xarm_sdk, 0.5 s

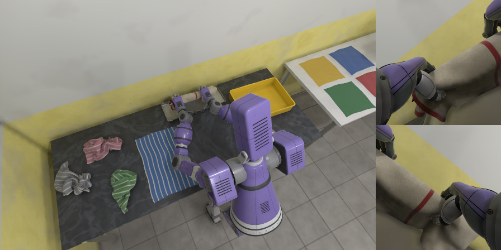R 733 -46 99, 65 0 -76, 76 0 65, 24, tips 15 26 125, 21 65 125, 4 66 125, -13 61 122. L 733 137 103, 66 0 -76, -76 0 -66, 28, tips 15 -24 124, 21 -70 125, 4 -66 125, -13 -67 122. Base. Camera -106 402 1308, 45 -19 -87, -38 -92 0
right.set_servo_cartesian([733.4, -46.2, 99.4, 139.3, -0.1, 90.0])
right.set_gripper_position(211)
right.move_thumb(14.6, 26.4, 124.6)
right.move_index(21.4, 64.7, 124.9)
right.move_middle(4.1, 65.6, 125.4)
right.move_ring(-13.1, 61.1, 122.2)
left.set_servo_cartesian([733.0, 137.4, 102.5, -139.1, -0.4, -90.0])
left.set_gripper_position(250)
left.move_thumb(14.9, -24.4, 124.4)
left.move_index(21.3, -69.8, 125.1)
left.move_middle(4.0, -65.5, 124.7)
left.move_ring(-12.8, -67.4, 121.7)
base.move(0.0, 0.0, 0.0)

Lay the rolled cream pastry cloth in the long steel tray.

right.set_servo_cartesian([692.3, -46.6, 81.6, 145.3, 0.0, 90.1])
right.set_gripper_position(184)
right.move_thumb(15.5, 30.0, 123.6)
right.move_index(21.0, 64.4, 124.8)
right.move_middle(4.1, 65.2, 124.9)
right.move_ring(-13.0, 60.0, 121.9)
left.set_servo_cartesian([692.4, 137.3, 83.9, -144.9, -0.1, -89.9])
left.set_gripper_position(112)
left.move_thumb(15.9, -34.3, 122.4)
left.move_index(21.3, -63.9, 124.1)
left.move_middle(4.0, -64.5, 124.7)
left.move_ring(-12.4, -66.2, 121.1)
